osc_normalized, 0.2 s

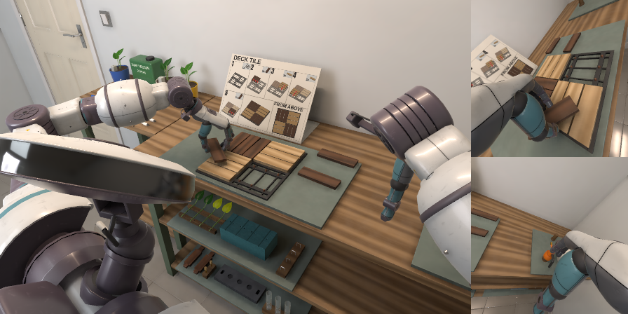R 644 -264 276, 0 0 -100, 97 -26 0, 119, tips 21 -14 152, 30 130 154, 6 130 155. L 720 420 75, -4 8 -100, -87 49 7, 40, tips 22 -27 153, 29 -87 155, 5 -87 154. Base. Camera 56 -382 753, 56 59 -57, 70 -72 -6

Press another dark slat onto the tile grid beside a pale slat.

[0.000, 0.000, 0.000, 0.000, 0.000, 0.000, -1.00, 0.000, 0.000, 0.000, 0.000, 0.000, 0.000, 0.000, 0.000, 0.000, 0.006, -0.154, -0.001, 0.022, 0.015, -0.225, 0.58, 0.000, 0.000, 0.000, 0.000, 0.000, 0.000, 0.000, 0.000, 0.000, 0.000, 0.000, 0.000]
